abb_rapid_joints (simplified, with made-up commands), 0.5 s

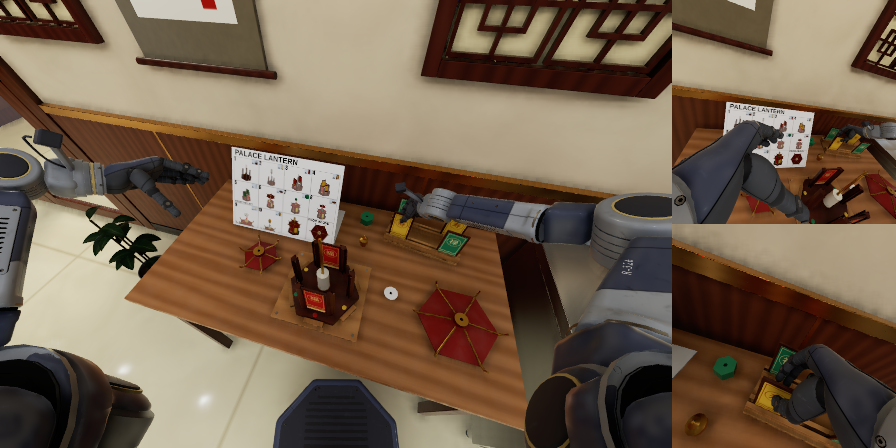R joints 39 85 -121 72 49 -33 97, 643 -227 140, 13 28 -95, 91 -42 0, 18, tips 15 30 124, 23 64 125, 6 63 125, -10 40 66, -21 39 60. L joints 76 67 -59 80 111 -81 8, 489 323 389, -11 -78 -62, -99 14 0, 96, tips 15 12 123, 21 -106 124, 4 -106 125, -13 -107 122, -28 -104 102. Torso joints 646. Base. Camera 111 1 742, 64 0 -77, 1 -100 0
T_ROB_R: MoveAbsJ [38.8,84.7,-120.5,72.4,49.4,-33.0,97.2], v10, fine, tool0;
T_ROB_R: g_MoveTo 18.3;
T_ROB_R: Set_thumb [15.3,30.1,124.1];
T_ROB_R: Set_index [23.4,63.7,125.2];
T_ROB_R: Set_middle [6.4,63.2,125.4];
T_ROB_R: Set_ring [-9.9,40.1,65.8];
T_ROB_R: Set_little [-21.0,39.3,59.7];
T_ROB_L: MoveAbsJ [76.3,66.6,-58.6,79.6,111.2,-81.3,7.9], v10, fine, tool0;
T_ROB_L: g_MoveTo 96.0;
T_ROB_L: Set_thumb [15.0,12.0,123.1];
T_ROB_L: Set_index [21.1,-105.7,124.2];
T_ROB_L: Set_middle [4.0,-106.2,125.3];
T_ROB_L: Set_ring [-12.5,-106.9,121.5];
T_ROB_L: Set_little [-28.1,-104.4,102.2];
Set_torso [645.6];
Set_base [0.0,0.0,0.0];

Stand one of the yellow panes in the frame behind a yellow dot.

T_ROB_R: MoveAbsJ [38.9,84.8,-120.5,72.5,49.5,-33.0,97.1], v10, fine, tool0;
T_ROB_R: g_MoveTo 4.8;
T_ROB_R: Set_thumb [15.4,36.9,124.1];
T_ROB_R: Set_index [23.5,55.8,125.2];
T_ROB_R: Set_middle [6.4,54.5,125.5];
T_ROB_R: Set_ring [-10.0,40.1,65.6];
T_ROB_R: Set_little [-21.1,39.3,59.3];
Set_base [-0.1,0.0,0.0];
